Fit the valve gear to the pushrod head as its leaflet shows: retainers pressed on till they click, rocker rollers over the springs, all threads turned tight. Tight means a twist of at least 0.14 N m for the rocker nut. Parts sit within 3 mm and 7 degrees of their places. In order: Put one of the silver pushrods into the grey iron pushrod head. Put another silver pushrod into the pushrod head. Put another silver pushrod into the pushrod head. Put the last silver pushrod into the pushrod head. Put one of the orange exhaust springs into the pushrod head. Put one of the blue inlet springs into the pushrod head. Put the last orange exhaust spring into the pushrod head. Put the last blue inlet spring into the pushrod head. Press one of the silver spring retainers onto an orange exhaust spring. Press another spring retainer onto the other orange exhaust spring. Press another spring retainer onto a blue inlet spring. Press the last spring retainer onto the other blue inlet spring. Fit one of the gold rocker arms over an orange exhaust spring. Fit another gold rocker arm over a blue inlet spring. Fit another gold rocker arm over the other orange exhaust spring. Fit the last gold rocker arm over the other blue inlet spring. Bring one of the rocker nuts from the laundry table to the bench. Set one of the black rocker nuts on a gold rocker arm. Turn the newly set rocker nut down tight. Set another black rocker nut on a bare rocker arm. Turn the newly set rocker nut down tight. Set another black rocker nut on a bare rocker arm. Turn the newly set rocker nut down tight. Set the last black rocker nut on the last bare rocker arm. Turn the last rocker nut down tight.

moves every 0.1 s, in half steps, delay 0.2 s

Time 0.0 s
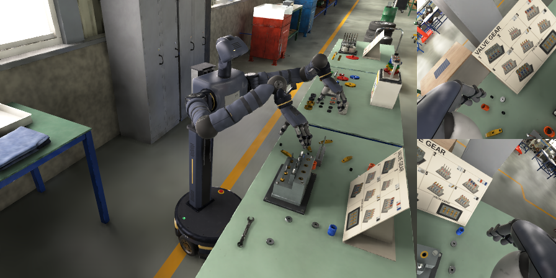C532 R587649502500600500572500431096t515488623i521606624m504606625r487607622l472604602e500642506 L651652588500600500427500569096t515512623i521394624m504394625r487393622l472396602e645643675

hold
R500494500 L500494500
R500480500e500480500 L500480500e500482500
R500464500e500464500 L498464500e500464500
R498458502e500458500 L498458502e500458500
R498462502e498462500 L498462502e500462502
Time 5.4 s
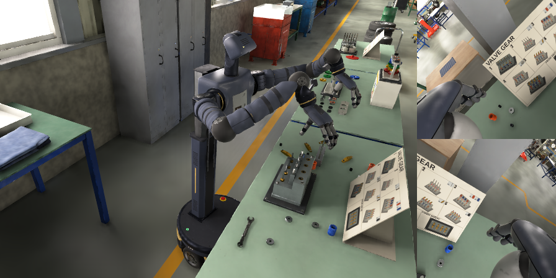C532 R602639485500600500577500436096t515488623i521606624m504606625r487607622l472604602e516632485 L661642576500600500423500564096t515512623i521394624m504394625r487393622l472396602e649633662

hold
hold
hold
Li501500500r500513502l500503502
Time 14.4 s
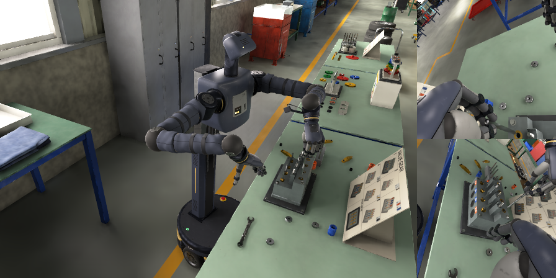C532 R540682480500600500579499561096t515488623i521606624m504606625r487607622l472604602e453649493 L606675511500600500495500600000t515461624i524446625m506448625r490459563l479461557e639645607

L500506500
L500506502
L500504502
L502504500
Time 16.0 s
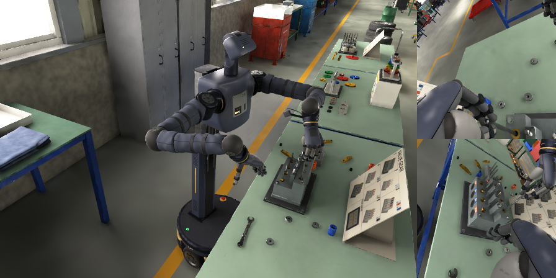C532 R540682480500600500579499561096t515488623i521606624m504606625r487607622l472604602e453649493 L607680511500600500495500600000t515461624i524446625m506448625r490459563l479461557e639648608

L500512500
L500512502
L500512502
hold
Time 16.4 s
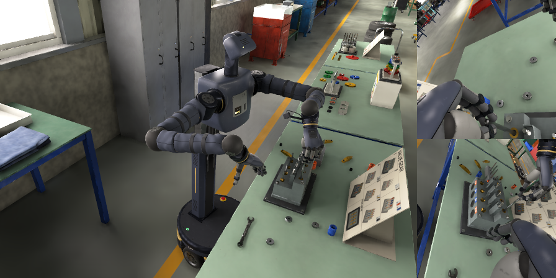C532 R540682480500600500579499561096t515488623i521606624m504606625r487607622l472604602e453649493 L607682511500600500495500600000t515461624i524446625m506448625r490459563l479461557e639649608

L500502500
hold
hold
L500514500
L500528500
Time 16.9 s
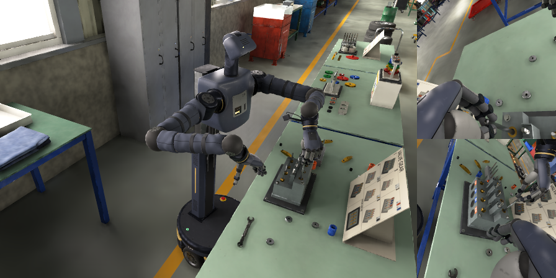C532 R540682480500600500579499561096t515488623i521606624m504606625r487607622l472604602e453649493 L607684511500600500495500600000t515461624i524446625m506448625r490459563l479461557e639650608

L500540500
L500548500
L500554502
L500554502e500522504
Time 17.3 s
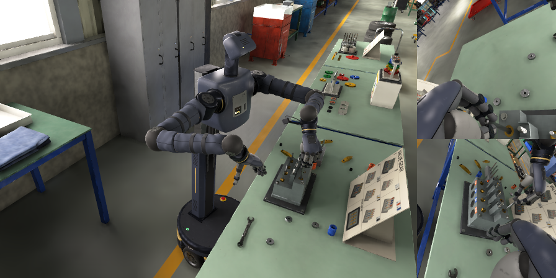C532 R540682480500600500579499561096t515488623i521606624m504606625r487607622l472604602e453649493 L607690511500600500495500600000t515461624i524446625m506448625r490459563l479461557e639653608

L500548500
L500536500
L500518500
hold
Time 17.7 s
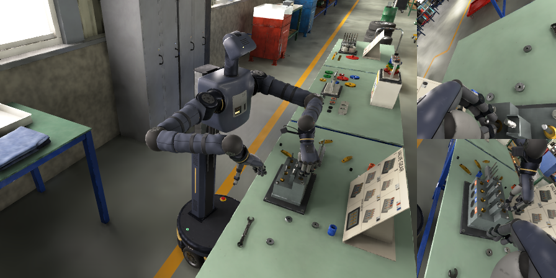C532 R540682480500600500579499561096t515488623i521606624m504606625r487607622l472604602e453649493 L607701511500600500495500600000t515461624i524446625m506448625r490459563l479461557e639659609

L500500502
L500500502
hold
hold
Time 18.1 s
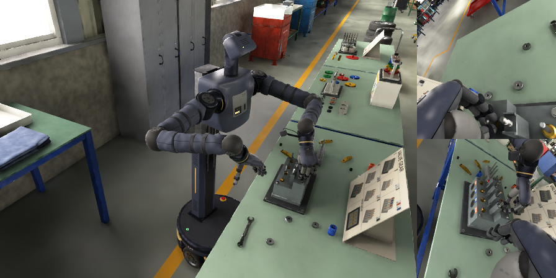C532 R540682480500600500579499561096t515488623i521606624m504606625r487607622l472604602e453649493 L607704511500600500495500600000t515461624i524446625m506448625r490459563l479461557e639660609

Lt500499500i500501500m500501500
Lt500501500i500501500m500501500
Lt500502500i500499500m500498500
Lt500503500i500497500m500497500
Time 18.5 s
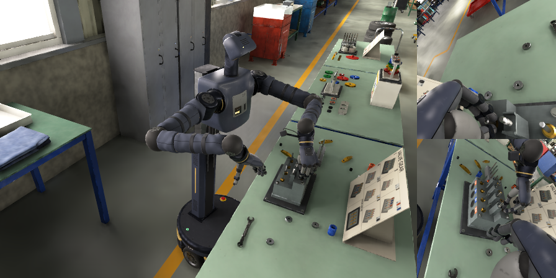C532 R540682480500600500579499561096t515488623i521606624m504606625r487607622l472604602e453649493 L607704511500600500495500600000t515461625i524445626m506448625r490459563l479461557e639660609

Lt500504500i500495500m500495500
Lt500507500i500492500m500489500r500500501l500500501
Li500494500m500491500r500500502l500500502
Lm500494500
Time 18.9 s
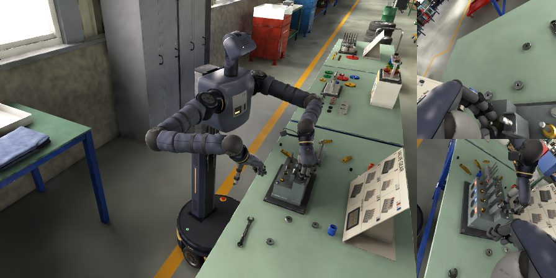C532 R540682480500600500579499561096t515488623i521606624m504606625r487607622l472604602e453649493 L607704511500600500495500600006t514465625i524442626m506444625r490459563l479461557e639660609

hold
Lr500500501
hold
hold
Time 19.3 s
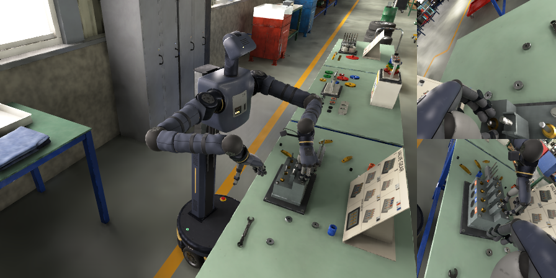C532 R540682480500600500579499561096t515488623i521606624m504606625r487607622l472604602e453649493 L607704511500600500495500600017t515469624i524437626m506437625r490459565l478461559e639660609

L500498500l501500501
hold
L500486500
L500466500
L508454515500496500500
L524454539500492500500
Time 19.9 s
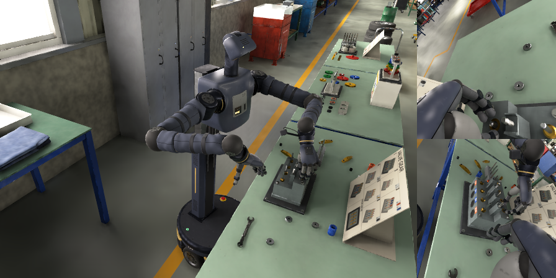C532 R540682480500600500579499561096t515488623i521606624m504606625r487607622l472604602e453649493 L607702511500600500495500600018t515470624i524437626m506437625r490460566l479461560e639660609

L542468566500488500500
L558492590500482500500e538496589
L566506603502480502500e534500601
L568510605502480502500e529504612
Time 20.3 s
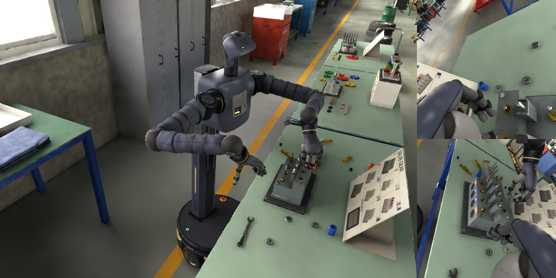C532 R540682480501600501579499561096t515488623i521606624m504606625r487607622l472604602e453649493 L613693522500600499487501599018t515470624i524437626m506437625r490460566l479461560e643656617

L566510605500480500500e519502611
L566510605502478500500e511500612
L566510605502478500500e502498615
L568510605502480500500e494496618
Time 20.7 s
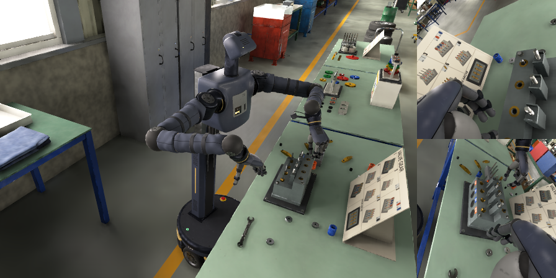C532 R540682480501600500579499561096t515488623i521606624m504606625r487607622l472604602e453649493 L628696545500600499471501596018t515470624i524437626m506437625r490460566l479461560e650656641

L568510605502480500500e484496613
L566510605502480500500e476490612
L563510596500480500500
L556510585500482500500
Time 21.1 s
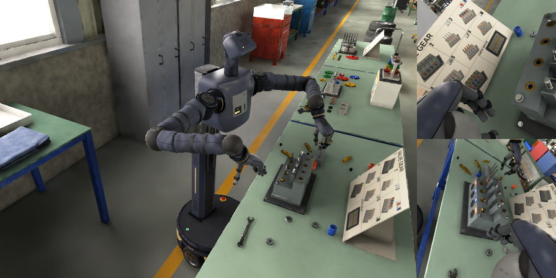C532 R540682480501600500579499561096t515488623i521606624m504606625r487607622l472604602e453649493 L644698569500600500456500590018t515470624i524437626m506437625r490460566l479461560e649656667

L540516565502486500500
L524528537
L510528513500498500500
L504514502
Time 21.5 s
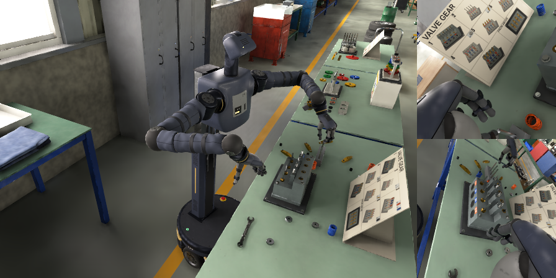C532 R540681480501600500579499561096t515488623i521606624m504606625r487607622l472604602e453649493 L654701585500600500446500584018t515470624i524437626m506437625r490460566l479461560e642654686

hold
hold
L498512500
L498526498
